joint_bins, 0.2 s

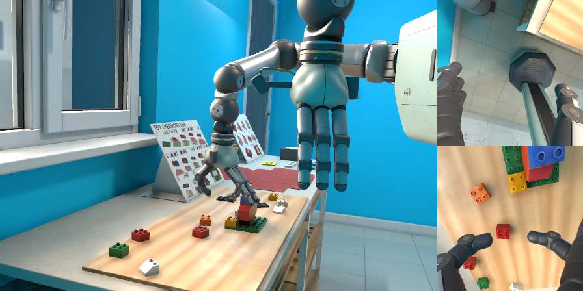R joints 97 31 -113 94 -70 3 -4, 552 -173 105, 2 -1 -100, -92 39 -2, 44, tips 0 -32 129, 23 100 132, 0 30 131, -23 102 129. L joints 138 58 -126 133 -80 22 -111, 396 291 279, 0 0 -100, 0 -100 0, 126, tips 0 76 145, 23 -74 147, 0 -74 147, -23 -74 147. Torso joints 747. Base. Camera 501 863 373, 5 -99 -12, -100 -6 5

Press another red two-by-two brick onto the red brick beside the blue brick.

120 104 123 92 136 138 129 89 128 128 128 128 128 128 128 128 128 128 128 128 129 128 128 128 128 129 128 255 128 128 128 128 128 128 128 128 128 128 128 128 127 128 128 128
